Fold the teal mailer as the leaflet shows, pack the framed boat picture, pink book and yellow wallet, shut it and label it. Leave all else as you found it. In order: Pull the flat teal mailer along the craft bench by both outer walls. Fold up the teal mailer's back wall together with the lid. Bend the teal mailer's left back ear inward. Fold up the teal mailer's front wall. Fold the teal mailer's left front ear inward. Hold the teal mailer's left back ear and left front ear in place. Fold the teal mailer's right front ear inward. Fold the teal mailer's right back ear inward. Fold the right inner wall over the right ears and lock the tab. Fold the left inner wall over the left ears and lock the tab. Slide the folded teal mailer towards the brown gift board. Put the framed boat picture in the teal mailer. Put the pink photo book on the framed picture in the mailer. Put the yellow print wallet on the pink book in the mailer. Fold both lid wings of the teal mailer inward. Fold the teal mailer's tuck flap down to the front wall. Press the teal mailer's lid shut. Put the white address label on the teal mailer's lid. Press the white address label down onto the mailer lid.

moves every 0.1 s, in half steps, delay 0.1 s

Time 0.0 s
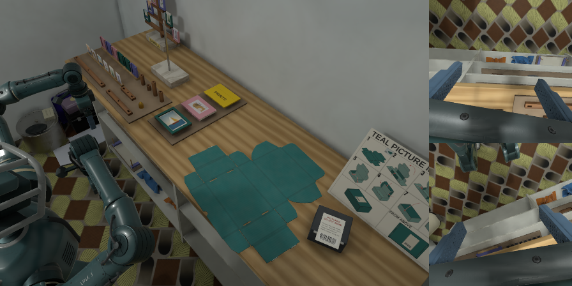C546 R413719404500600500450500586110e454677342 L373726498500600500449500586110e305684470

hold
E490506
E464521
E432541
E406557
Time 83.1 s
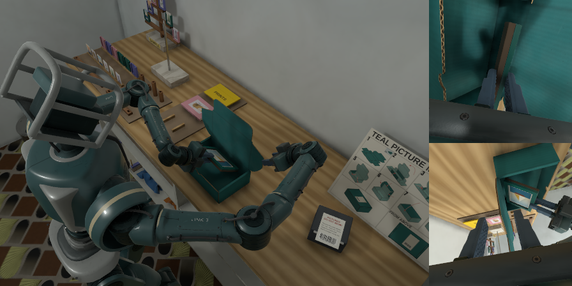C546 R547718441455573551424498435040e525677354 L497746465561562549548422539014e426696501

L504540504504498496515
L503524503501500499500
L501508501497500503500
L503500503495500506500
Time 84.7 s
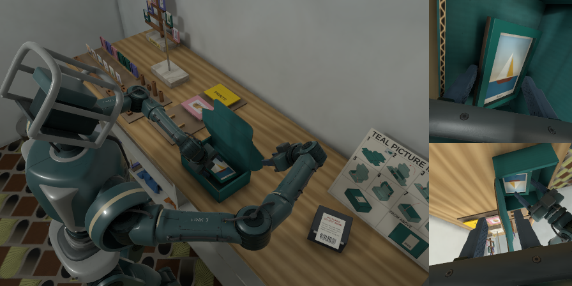C546 R547718441455573551424498435040e525677354 L499762466536588530567453558069e426701501

L504518501485500516500
L501512501491500510500
L501506501496500504500
hold
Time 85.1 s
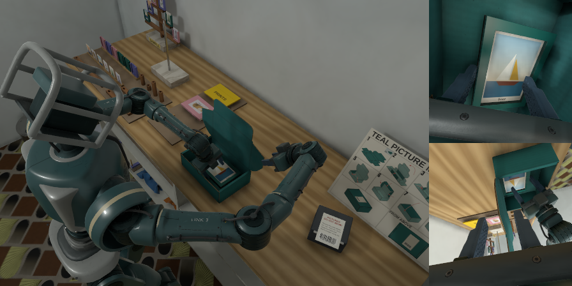C546 R547718441455573551424498435040e525677354 L500766467525594521572467561070e426702499

hold
L496482496
L493462493
L490436493503500497500
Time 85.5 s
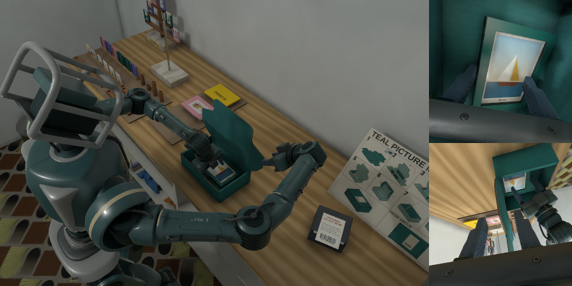C546 R547718441455573551424498435040e525677354 L500765466525595521572468561070e426702500

L486418498505500494500
L479402508518500481500
L470400524528500469500
L455422549527500468500
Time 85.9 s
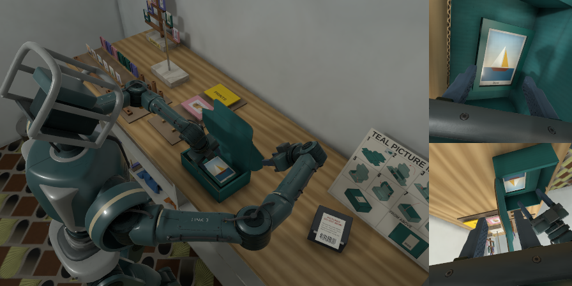C546 R547718441455573551424498435040e525677354 L497748466531591526570459559070e425694503

L445450575521498474500e426466557
L438474595516498482500
L434486602513500485500
L431492602512500487500
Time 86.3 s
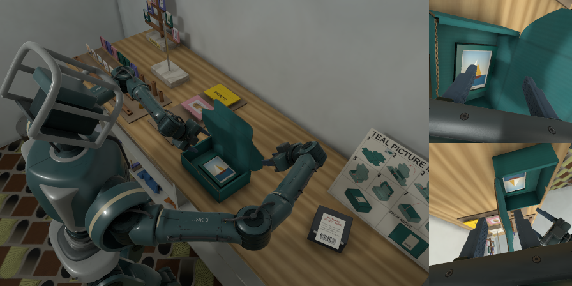C546 R547718441455573551424498435040e525677354 L486736480548578540559437551070e410687515

L431494602511500488500
L437496605512500487500
L442500607515500484503e372502513
L452508608519498479500e384506502
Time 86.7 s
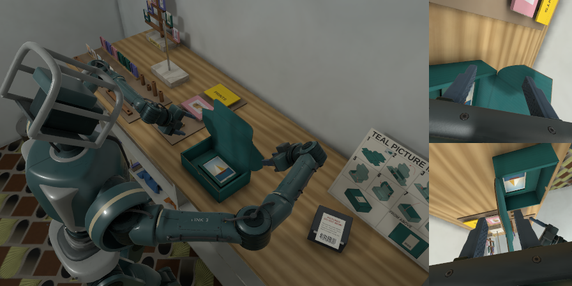C546 R547718441455573551424498435040e525677354 L472734502556569546552428545070e383687523

L464516611522498476500e398516493
L477526614526498472500e419526488
L487534615530498468500e441534487
L492538615531498463500e465540487
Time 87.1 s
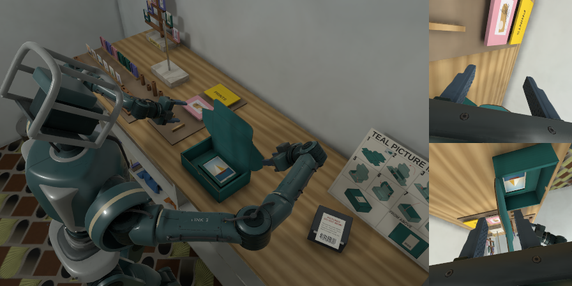C546 R547718441455573551424498435040e525677354 L464737526566551556538414533073e361690523

L495538606530498465500e484540491
L497524565520500478500
L501510523
hold
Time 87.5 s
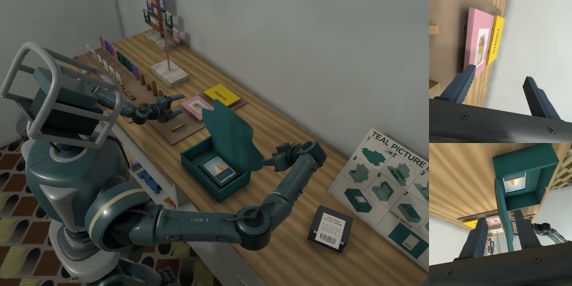C546 R547718441455573551424498435040e525677354 L462745546573524564518403515073e356697521

hold
L515526511
L528548523
L528556523
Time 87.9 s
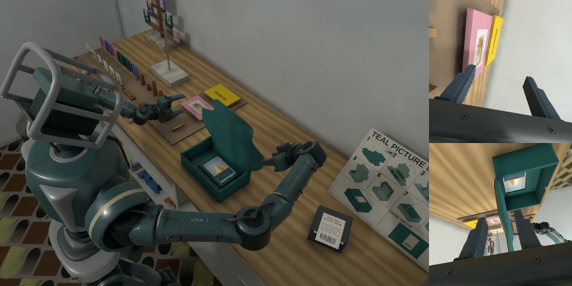C546 R547718441455573551424498435040e525677354 L463746547574522564517403514073e357698521

L521546516
L510536509
L504528504
L501516501
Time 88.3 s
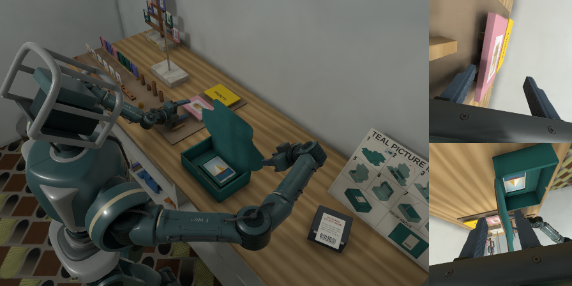C546 R547718441455573551424498435040e525677354 L468757551574522564517403514073e364704520

hold
hold
hold
L501500501
L501494501
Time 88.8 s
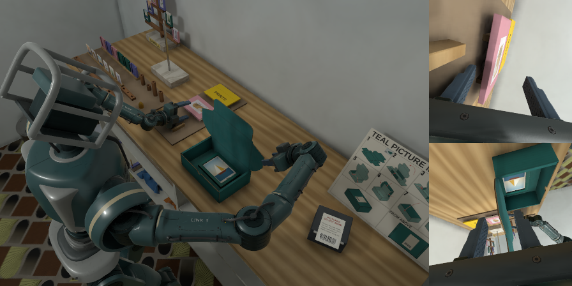C546 R547718441455573551424498435040e525677354 L468758551574522564517402514072e364705520

L503492503
L507494507
L513498512
L522500517
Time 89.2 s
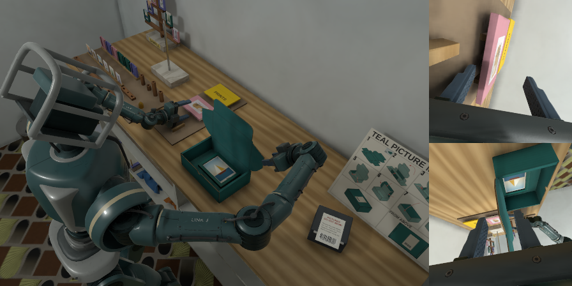C546 R547718441455573551424498435040e525677354 L469757552574522564517403514073e365704520

L525500520
L522500520e523498502
L513500512e517496502
L504500504500500500460
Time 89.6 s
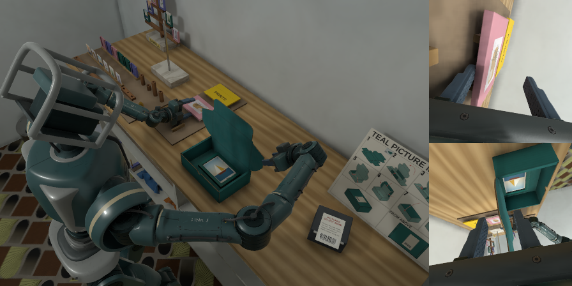C546 R547718441455573551424498435040e525677354 L473757556574522564517403515073e369705521

L500500500500500500460
L500500500500500500460
L500500500500500500460
L500500500500500500460
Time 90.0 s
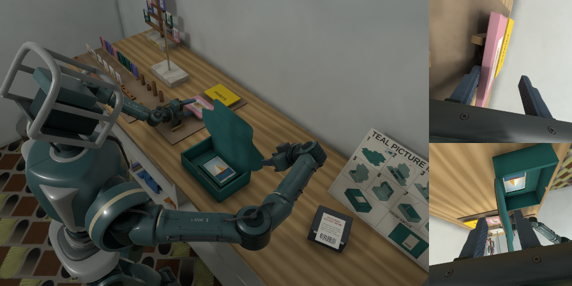C546 R547718441455573551424498435040e525677354 L474757556574522564517403515053e370704521

L500500500500500500463
hold
hold
hold
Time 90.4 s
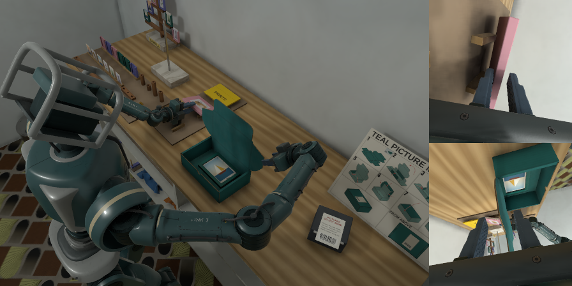C546 R547718441455573551424498435040e525677354 L474757556573522564517403515017e370705521

hold
L500494497
L498476496499500501500
L493454496496500504500
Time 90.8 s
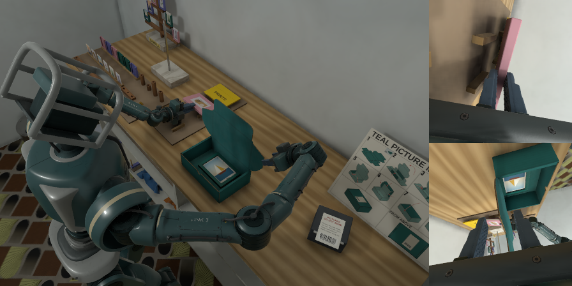C546 R547718441455573551424498435040e525677354 L474757556573523564517403515012e370704521

L480438487485500516500
L469434474476500527500
L476454476481500521500
L490482488492500509500
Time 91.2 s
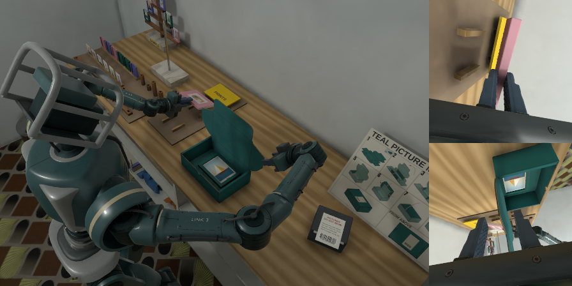C546 R547718441455573551424498435040e525677354 L470746553570537561528407525012e363694522

L499500499
hold
L500496494500500500500
L485486457493498507500
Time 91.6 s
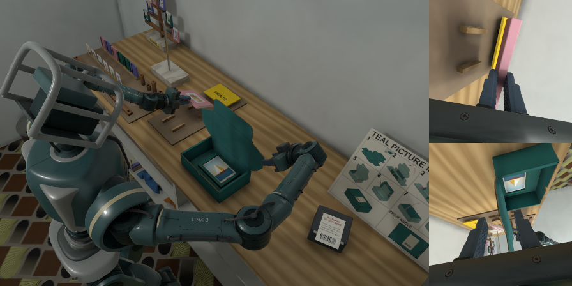C546 R547718441455573551424498435040e525677354 L469744552568543560532410528011e362691523

L469474415486496515500e486468501
L461464388482496519500
L461466383482496519500
L469470385484498518500
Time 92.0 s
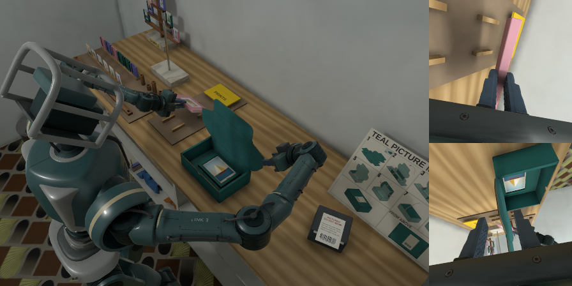C546 R547718441455573551424498435040e525677354 L463739537562553557539415537011e360686523

L482474386487498515500
L502480388492500509500e568486508
L521486391e592492506
L542492395503504497500e616502501
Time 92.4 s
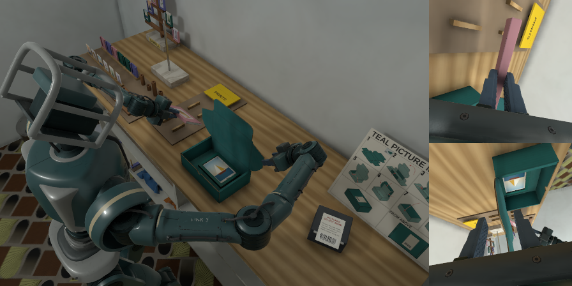C546 R547718441455573551424498435040e525677354 L459733513555565552547424545011e367683524

L559498397507506493500
L573502399508508488500
L578504400511508485500
L579506402512508484500e632528445
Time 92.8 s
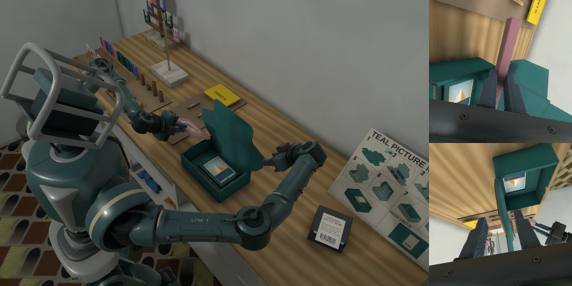C546 R547718441455573551424498435040e525677354 L471733492560560553545420540011e393685521

L578506403512508487500e622526435
L573514412509506490500e603522435
L563526425505504494500
L553542451501500499500
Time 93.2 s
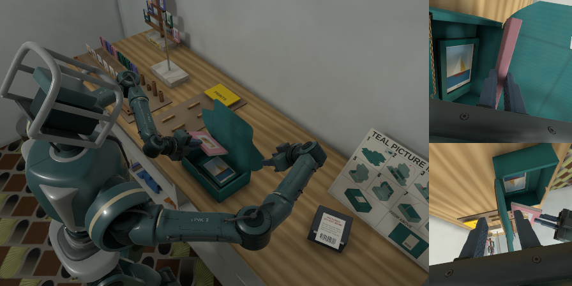C546 R547719441455573551424498435040e525677354 L487735472568550554539413531011e419691508

L539560476496496504500
L527562492496496504500
L517556499499496501500
L511546502503498497500
